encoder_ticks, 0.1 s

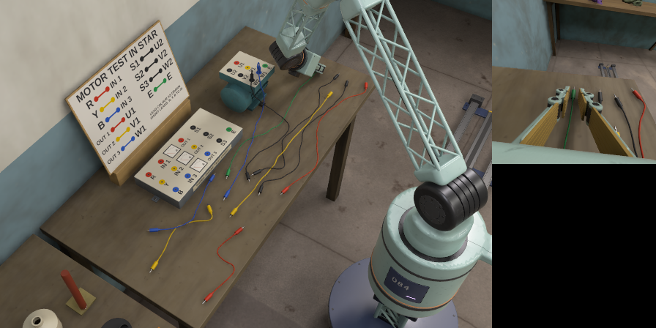R joints 111 46 112 -86 43 -31, -470 -656 835, -72 3 -69, 5 100 0, 24. Torso joints 41. Base. Camera 1029 17 2281, -51 -35 -78, -55 83 -1
3312,2570,3325,1070,2539,1693,24,41,0,0,2048

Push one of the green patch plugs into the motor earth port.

3312,2575,3325,1062,2538,1703,24,41,0,0,2048
